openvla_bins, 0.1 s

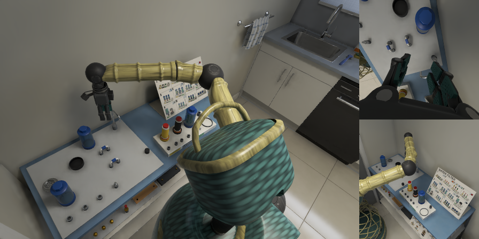R -363 -33 992, -10 68 73, -17 -74 66, 52. Camera 986, 11 -67 -73

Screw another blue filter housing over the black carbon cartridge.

113 132 125 130 118 118 119
